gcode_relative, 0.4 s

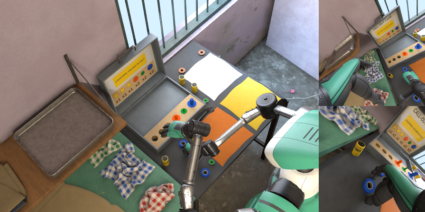R 531 23 16, 0 -1 -100, 100 -7 0, 57, tips 15 10 125, 24 83 126, 7 82 125, -10 40 66, -22 39 60. L 512 124 395, 0 0 -100, -100 0 0, 96, tips 15 12 123, 21 -106 124, 4 -106 125, -13 -107 122, -28 -104 102. Base. Camera 37 689 1751, 39 -39 -83, -80 -59 -10

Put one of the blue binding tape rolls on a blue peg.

T1 G91 G1 X0.0 Y0.3 Z0.5 A0.0 B0.0 C0.0 S23.7
T1 M100 (thumb) 0.1 5.8 0.1
T1 M100 (index) 0.0 -9.6 0.1
T1 M100 (middle) 0.0 -8.7 0.0
